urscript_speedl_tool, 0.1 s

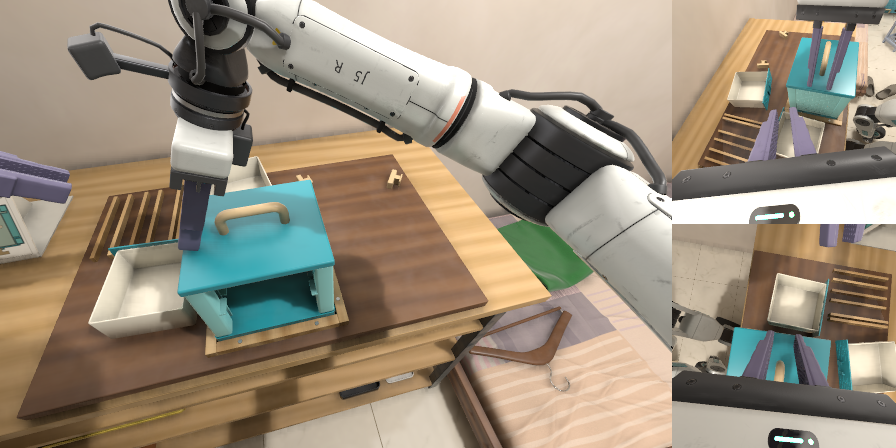R -191 286 254, -40 91 -9, -24 -1 97, 34. L -331 220 265, 57 70 42, 59 0 -81, 20. Base. Camera 488, 0 74 68, 100 0 0

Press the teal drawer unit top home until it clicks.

speedl(in_tool([-0.012, 0.000, 0.028, 0.00, 0.00, 0.00]), a=5) # right
rq_move(188) # right
speedl(in_tool([0.000, 0.000, 0.000, 0.00, 0.00, 0.00]), a=5) # left
rq_move(216) # left
set_base([0.000, 0.000, 0.00])
